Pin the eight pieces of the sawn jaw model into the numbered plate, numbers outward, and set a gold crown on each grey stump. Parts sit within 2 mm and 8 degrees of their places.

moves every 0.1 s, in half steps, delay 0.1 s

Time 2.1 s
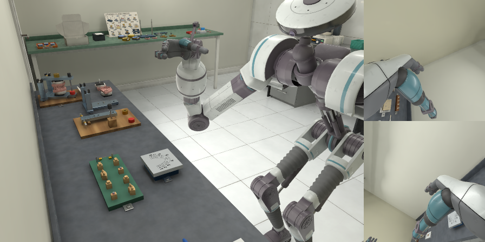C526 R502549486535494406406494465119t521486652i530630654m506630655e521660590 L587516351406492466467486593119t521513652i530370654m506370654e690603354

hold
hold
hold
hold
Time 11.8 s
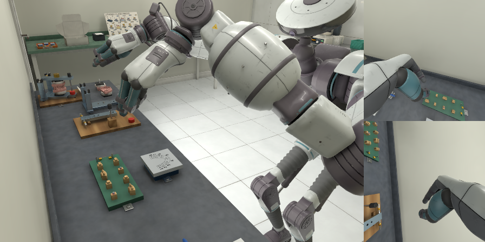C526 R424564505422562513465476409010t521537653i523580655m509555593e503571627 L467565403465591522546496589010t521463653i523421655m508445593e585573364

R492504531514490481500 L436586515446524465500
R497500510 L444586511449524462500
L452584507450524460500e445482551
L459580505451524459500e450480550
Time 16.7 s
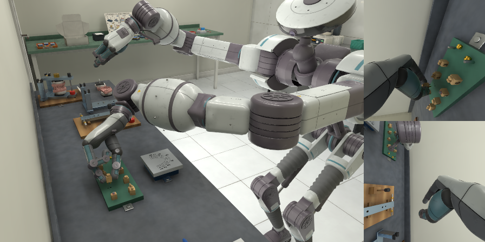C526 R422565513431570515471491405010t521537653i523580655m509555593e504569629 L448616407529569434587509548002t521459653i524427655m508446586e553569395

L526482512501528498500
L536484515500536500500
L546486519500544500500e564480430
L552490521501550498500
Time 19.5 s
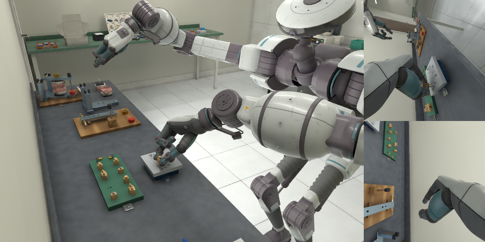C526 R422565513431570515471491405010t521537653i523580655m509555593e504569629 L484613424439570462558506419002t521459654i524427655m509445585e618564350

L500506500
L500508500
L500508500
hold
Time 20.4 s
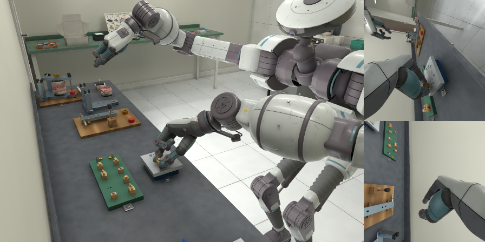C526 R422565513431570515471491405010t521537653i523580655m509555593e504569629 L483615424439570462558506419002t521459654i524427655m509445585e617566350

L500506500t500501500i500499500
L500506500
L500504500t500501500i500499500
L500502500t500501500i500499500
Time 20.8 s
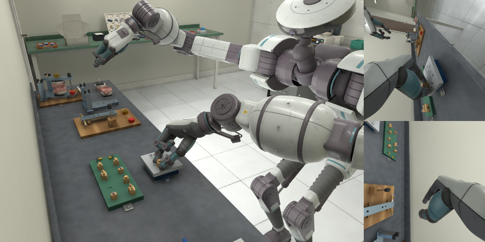C526 R422565513431570515471491405010t521537653i523580655m509555593e504569629 L483616424439570462558506419004t521460654i524426655m509445585e617566350

L500502500t500503500i499497500
Lt500505500i499494500m500500502
L500498500t501503500m500501504
L500486500m500502505e503486500
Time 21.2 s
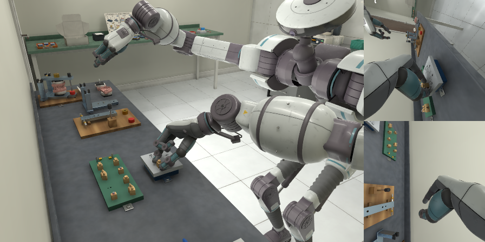C526 R422565513431570515471491405010t521537653i523580655m509555593e504569629 L483616424439570462558506419010t520464654i523422655m509445586e617567350

L500474500m500501504e500476503
L497468500499496502500m500500503
L493472502500490500500m500499502
L485478504500482500500m500499502
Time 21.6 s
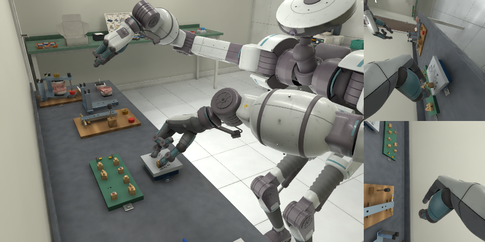C526 R422565513431570515471491405010t521537653i523580655m509555593e504569629 L483611424439569461559506420011t521464654i523419655m509446591e617563350

L476480502500472500500
L470486503500462500500
L465490504502456501500e422498532
L458494506500450503500e407496541
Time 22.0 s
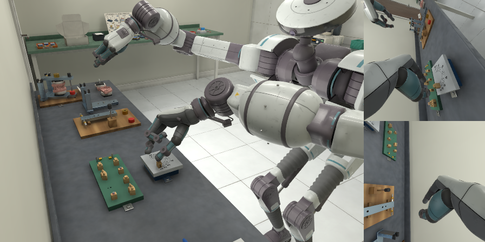C526 R422565513431570515471491405010t521537653i523580655m509555593e504569629 L479608424449570450575507434011t521464654i523419655m509446593e609563353

L454496505499444502500e394492553
L452500507499440502500i500501499e389490562
L451504506499438502500e388490571
L449504505499438502500
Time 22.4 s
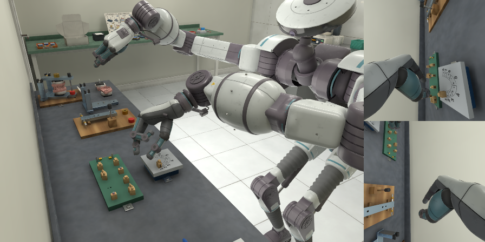C526 R422565513431570515470491405010t521537653i523580655m509555593e504569629 L470608424471570435594507467011t521464654i523420655m509446593e589562362

L449510502500438500500
L447510501499440502500
L452512501499442502500e411506586
L457514501499446502500e418508586
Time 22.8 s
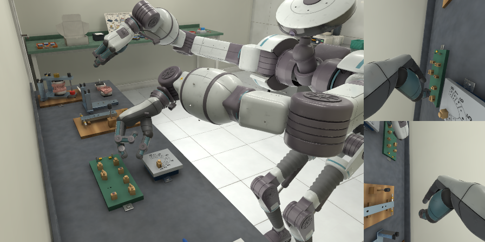C526 R422565513431570515470491405010t521537653i523580655m509555593e504569629 L462610424500571429599508508011t521464654i523421654m509445593e569563378

L460512500499452502500e432510579
L466518499497458500500e442518572
L471516499497466500500e456514559
L481518499499476502500
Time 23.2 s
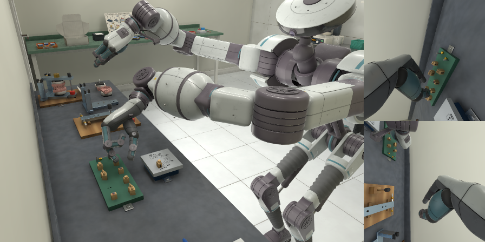C526 R422565513431570515470491405010t521537653i523580655m509555593e504569629 L455612424523570433591508540011t521464654i523421654m509445593e554565394

L488516499500486500500
L494510498500494500500
hold
hold
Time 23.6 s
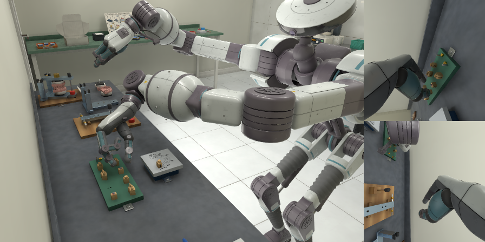C526 R422565513431570515471491405010t521537653i523580655m509555593e504569629 L453615424529570435587508548011t521464654i523421654m509445593e550567400

hold
L500512500
L500524500t500497499
L500532500
L500526500t500494498i500503499m500500498
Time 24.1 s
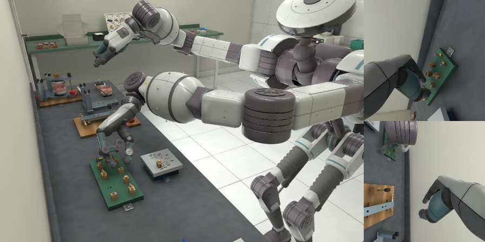C526 R422565513431570515471491405010t521537653i523580655m509555593e504569629 L453618424529570435587508548009t521463653i523421654m509445593e550569400

L500522500t500499500i500502500m500500501
L500514500i500501500m500501500
L500508500t500498500i500502500m500500497
Lt500501501i500499501m500500501
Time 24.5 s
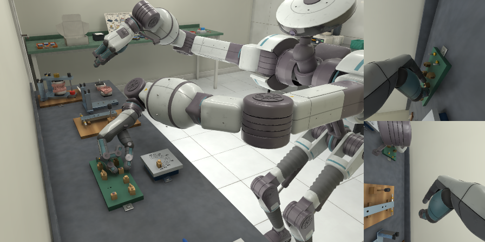C526 R422565513431570515471491405010t521537653i523580655m509555593e504569629 L453622424529570435587508548006t521461653i523422654m509446593e550572400

Lt500499500i500499500m500500501
Lt500496499i500504499m500500499
Lt500498500i500503500m500500501
Lt500497501i500503501m500500501
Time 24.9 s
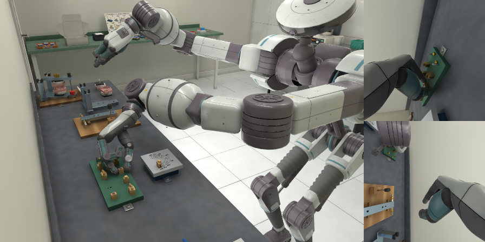C526 R422565513431570515471491405010t521537653i523580655m509555593e504569629 L453622424529570435587508548003t521458653i524424654m509446591e550572400

Lt500501500i500499500
Lt501497499i501502499m500500497
Lm500501496
Lt500495499i500505499
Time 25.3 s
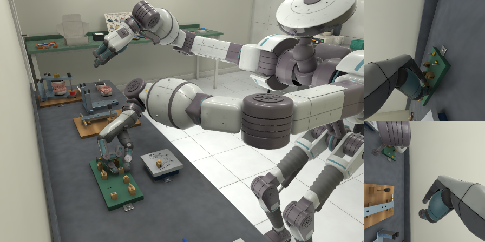C526 R422565513431570515471491405010t521537653i523580655m509555593e504569629 L453622424529570435587508548002t522458653i524425654m509446591e550572400

Lm500500496
Li500504499m500500496
Lm500500496
Lm500500496
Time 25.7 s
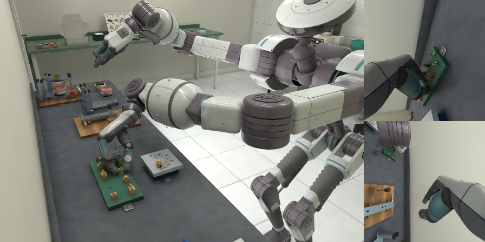C526 R422565513431570515471491405010t521537653i523580655m509555593e504569629 L453622424529570435587508548001t521457653i524426655m509446586e550572400

L500496500
L500490500
L500480500m500499499
L500470500e498478503
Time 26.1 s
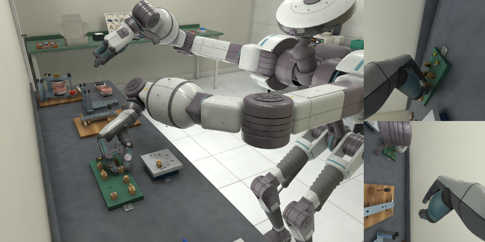C526 R422565513431570515471491405010t521537653i523580655m509555593e504569629 L453620424529570435587508548001t521457653i524426654m509446583e550571400

L502466501500502500500e500474500
L508468503500506500500
L515472504500516500500
L525476503500526500500
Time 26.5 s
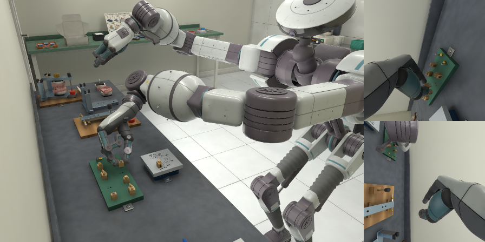C526 R422565513431570515471491405010t521537653i523580655m509555593e504569629 L454614424527570434589508545001t521457653i524426654m509445582e551567399

L535478503500534500500
L544478505500542500500e561476428
L550478507501550498500
L554482508501556498500
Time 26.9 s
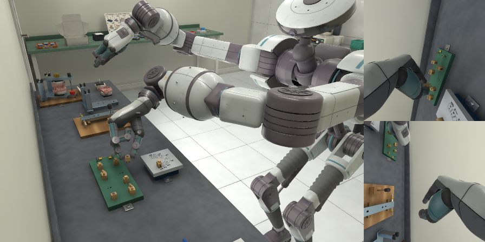C526 R422565513431571515471491405010t521537653i523580655m509555593e504569629 L460609425509570429597509521001t521457653i524426654m509445582e559563388

L560488507501558498500
L559490504503560500500e604496410
L560492502503562500500e608498418
L560496502501560498500e613504422
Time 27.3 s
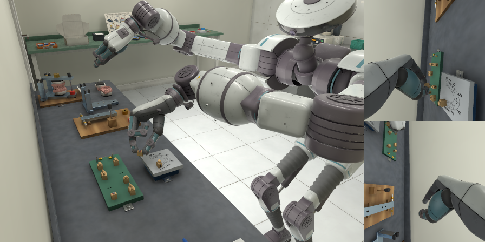C526 R422566513431570515471491405010t521537653i523580655m509555593e504569629 L470607427480570432598508480001t521457653i524426654m509445582e577561371

L558500503501558498500e610510432
L552506504503554500500e606512441
L544512501503548500500
L537518500501542498500
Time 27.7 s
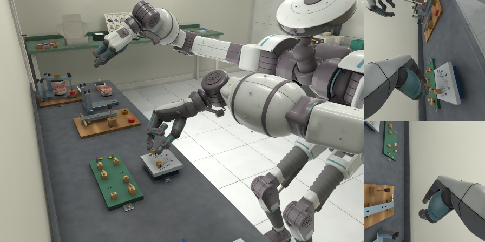C526 R422565513431570515471491405010t521537653i523580655m509555593e504569629 L481607428455570444583508444001t521457653i524426654m509445582e598562357

L528524499501534498500t501495499
L518530499501524498500
L511526498
L504518501501506498500
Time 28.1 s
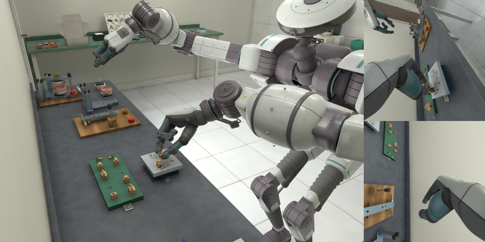C526 R422565513431570515471491405010t521537653i523580655m509555593e504569629 L486611428445570455569508428001t521457653i524425654m509445582e611565352

L500506500
hold
hold
L499500492
L498500483
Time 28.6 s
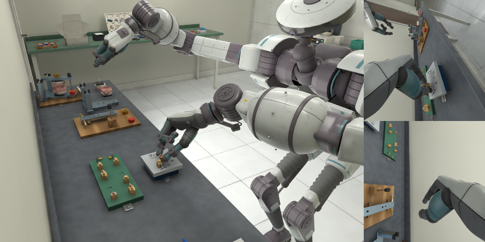C526 R422565513431570515471491405010t521537653i523580655m509555593e504569629 L486613428445571456568508427001t521457653i524425654m509445582e613567351

L497502480498498499500
L500502487
L499502494
L498504499
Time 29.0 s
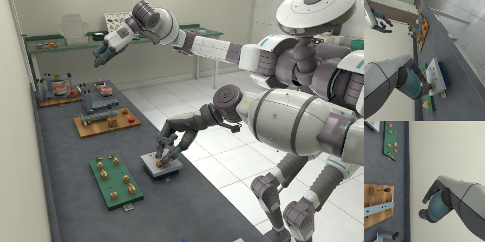C526 R422565513431570515471491405010t521537653i523580655m509555593e504569629 L486613425445571455569507428001t521457653i524425654m509445582e614567351

L500508500
L500510500
L498508499
L498504499
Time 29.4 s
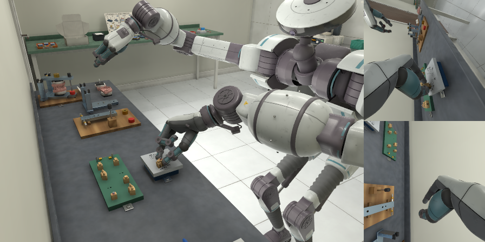C526 R422565513431570515471491405010t521537653i523580655m509555593e504569629 L486614425445571455569507428001t521457653i524425654m509445582e614567350

hold
hold
L498504499t501498500i500502500
L498508499t500501500i500501500e501498498
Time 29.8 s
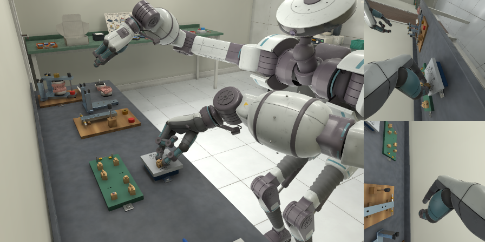C526 R422565513431570515471491405010t521537653i523580655m509555593e504569629 L486614425445571455569507428001t521457653i524425654m509445582e614568350

L498510499i500499500e501498498
hold
L500502500t500501500i500499500
L500502500i500498500
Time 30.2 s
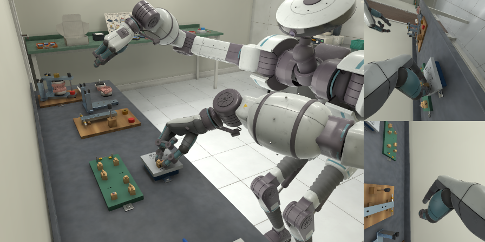C526 R422565513431570515471491405010t521537653i523580655m509555593e504569629 L485616425445571455569507428003t521458653i524424655m509445582e614568350

Lt500503500i499497500
L500496500
L500484500t500504500m500500503
L499472502i500499500
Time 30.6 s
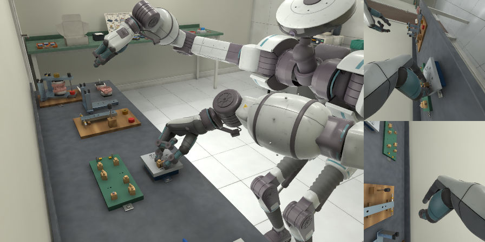C526 R422565513431570515471491405010t521537653i523580655m509555593e504569629 L485616425445571455569507428007t521461653i523422655m509445582e614568350

L493468502500496500500m500503506
L485470504500488500500m500502505
L470476503500478500500m500501504
L456480505500470500500m500500503e431484529
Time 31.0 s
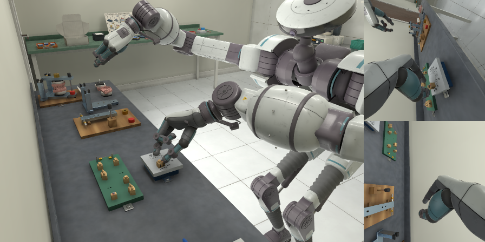C526 R422565513431570515471491405010t521537653i523580655m509555593e504569629 L484610425447571453571507430008t521463653i523421655m509448588e612565351

L444484508497460500500m500499502e406480543
L433486510497452500500m500499502e390482555
L424492511499446502500e375490572
L417494511498442503500m500499502e370492585
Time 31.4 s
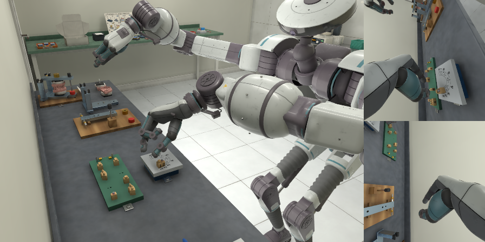C526 R422565513431570515470491405010t521537653i523580655m509555593e504569629 L475607426461571441587507450009t521463653i523421655m509447591e595562359

L414500511496438502500e367496598
L413504510496438502500e371496611
L413506510496438502500e383498615
L415510507496440502500e392508619
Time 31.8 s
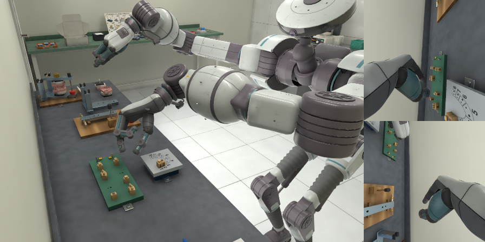C526 R422565513431570515470491405010t521537653i523580655m509555593e504569629 L459607427488570430599507490009t521463653i523421655m509446593e569561378

L421514506498444503500e405514619
L426518505498448503500
L438520504496456502500
L448526503497464500500
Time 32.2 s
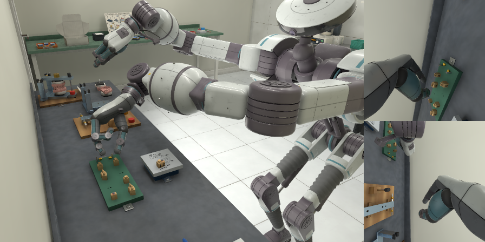C526 R422565513431570515470491405010t521537653i523580655m509555593e504568629 L444609428516570430595508529009t521463653i523421655m509446593e550563401

L462526501497474500500
L477526501499484502500
L490518500
L497506498499498502500
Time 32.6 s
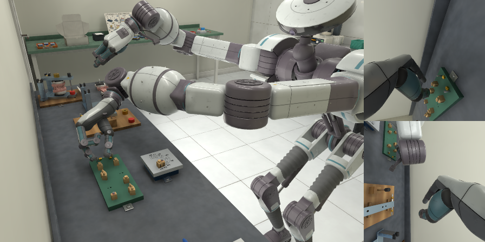C526 R422566513431571515470491405010t521537653i523580655m509555593e504568629 L436614429530569434587507548009t521463653i523421655m509446593e541568417

hold
hold
hold
hold
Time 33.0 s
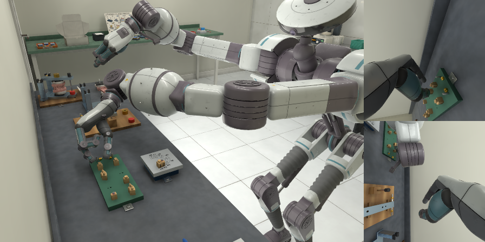C526 R422565513431570515471491405010t521537653i523580655m509555593e504568629 L436615429530569434587508549009t521463653i523421655m509446593e541569418

L500514500
L500524500t500499500i500501500
L500532500t500498500i500502500m500500499
L498526499t501495499i501505499m500500497
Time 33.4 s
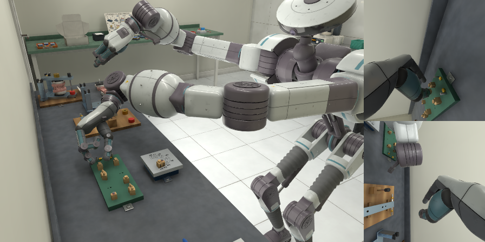C526 R422565513431570515471491405010t521537653i523580655m509555593e504568629 L436617429530569434587508549009t521463653i523421655m509446593e541570418

L500520500t500501500i499500500m499500500e501504498
L500514500t500497499i500502499m499500500
Lt500501501i500499501m500500502
Lt500499500i500501500m500499500
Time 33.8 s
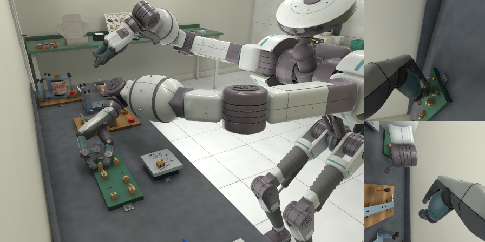C526 R422565513431570515471491405010t521537653i523580655m509555593e504569629 L436622429530569434587508549006t522461653i524423654m508446592e540572418

L500500500t500497499i500503499m500500497
Lt500498500i500502500m500500501
Lt500497501i500502501m500500501
Lt500501500i500499500
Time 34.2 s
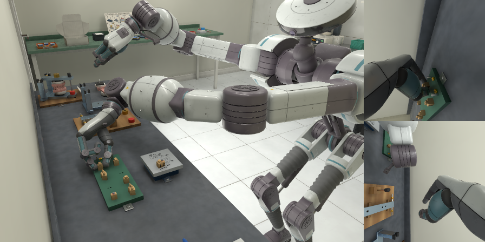C526 R422565513431570515471491405010t521537653i523580655m509555593e504569629 L436622429530569434587508549003t522459653i524425655m508446592e540572418

Lt500498499i500502499m500500497
Lm500501496
Lt500495499i500504499m500500496
Lm500500496
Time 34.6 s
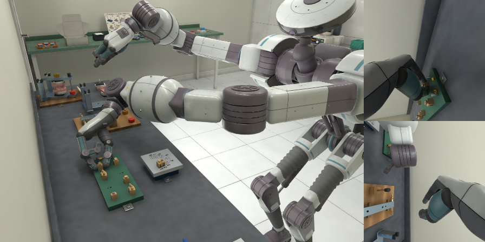C526 R422565513431570515471491405010t521537653i523580655m509555593e504569629 L436622429530569434587508549002t522458653i524425654m508446589e540572418

Lm500500496
Li501504499m500500496
Lm500500496
L500494500
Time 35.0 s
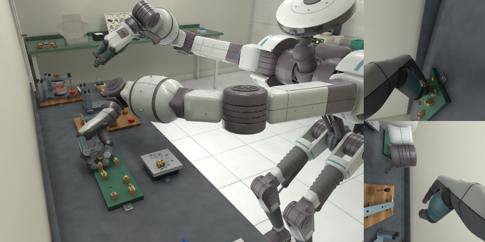C526 R422565513431570515471491405010t521537653i523580655m509555593e504569629 L436622429530569434587508549001t521458653i524426654m509446585e540572418

L500484500
L500472500
L502466501500502500500
L512464501500508500500
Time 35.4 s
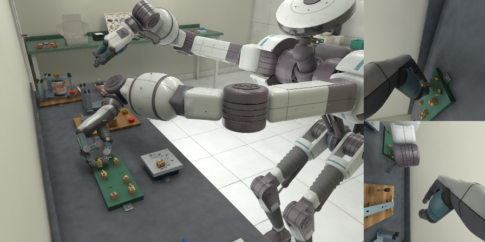C526 R422565513431570515471491405010t521537653i523580655m509555593e504569629 L436618429530569434587508549001t521458653i524426654m509446583e540571418

L526466502500516500500
L547470500500526500500e540472423
L566472502500538500500e563466395
L586474502502550501500e584466373
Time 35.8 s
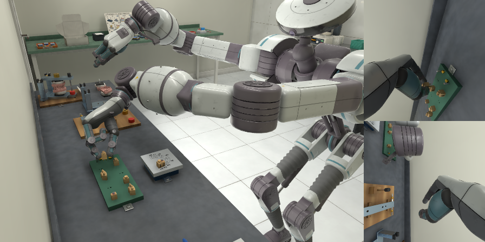C526 R422566513431571515471491405010t521537653i523580655m509555593e504569629 L442612429520568430593509536001t521458653i524426654m509446583e545566409

L600476502502558501500
L612482501500562500500
L614488500501564498500e625492371
L610494499501564498500e631496383
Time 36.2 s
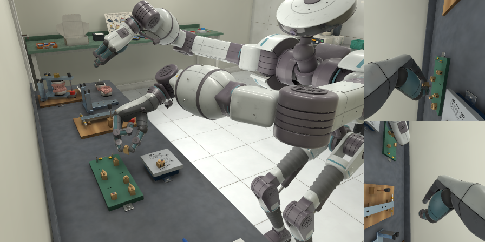C526 R422565513431570515471491405010t521537653i523580655m509555593e504569629 L461607430489568427599510495001t521458653i524426654m509446582e564561383

L606502499501560498500e636502394
L596512499501554498500e628514411
L581520498503546500500t502496499m500499499e618516428
L558532498501536498500e590520449
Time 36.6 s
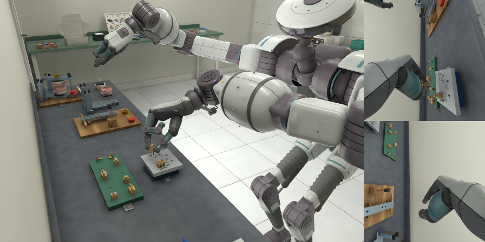C526 R422565513431570515471491405010t521537653i523580655m509555593e504569629 L482608430459568439588511453001t522458653i524426654m509445582e595562359

L538534499501524498500
L520532500
hold
hold
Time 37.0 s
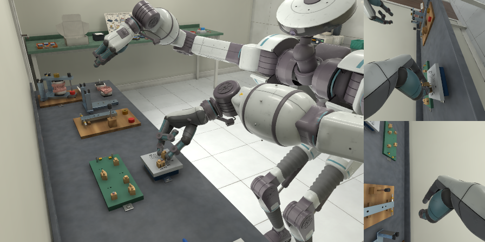C526 R422565513431570515471491405010t521537653i523580655m509555593e504569629 L487613430453568444582510444002t523458653i524426654m509445582e603565355

hold
hold
L502500491
L504502485498500499500
L504502485
